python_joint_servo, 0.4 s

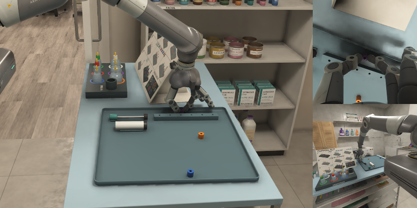R joints -20 65 -23 62 14 69 -47, 755 135 31, -1 12 -99, 94 34 3, 12, tips 0 -19 175, 30 107 171, 0 16 178, -30 113 166. Torso joints 834. Base. Camera 546 -1118 703, 8 88 -46, 100 -7 3
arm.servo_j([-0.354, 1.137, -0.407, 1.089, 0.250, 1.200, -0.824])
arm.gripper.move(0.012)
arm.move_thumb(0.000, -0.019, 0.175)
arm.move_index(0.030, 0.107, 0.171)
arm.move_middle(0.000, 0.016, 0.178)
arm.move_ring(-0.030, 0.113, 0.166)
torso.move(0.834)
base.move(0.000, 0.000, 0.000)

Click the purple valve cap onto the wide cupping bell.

arm.servo_j([-0.359, 1.093, -0.408, 1.139, 0.245, 1.195, -0.832])
arm.gripper.move(0.000)
arm.move_thumb(0.000, -0.003, 0.170)
arm.move_index(0.030, 0.109, 0.170)
arm.move_middle(0.000, -0.008, 0.167)
arm.move_ring(-0.030, 0.100, 0.174)
